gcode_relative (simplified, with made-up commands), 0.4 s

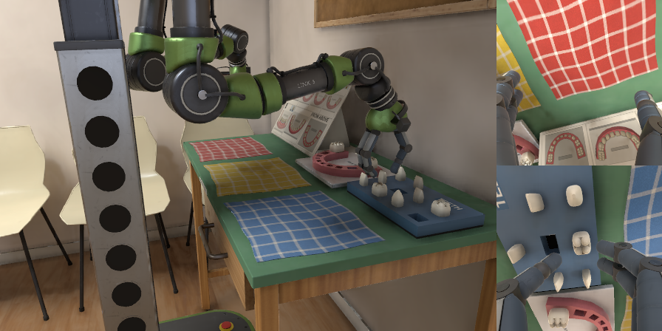R 464 -203 870, 0 0 -100, -100 7 0, 40, tips 0 -29 145, 12 28 146, -12 28 147. L 299 399 940, 0 0 -100, 42 91 0, 126, tips 0 75 145, 12 -74 147, -12 -74 147. Base. Camera -52 -913 1147, 26 92 -30, 96 -28 -4

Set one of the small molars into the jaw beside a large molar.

T1 G91 G1 X0.0 Y1.3 Z-6.9 A0.0 B0.0 C0.0 S40.4
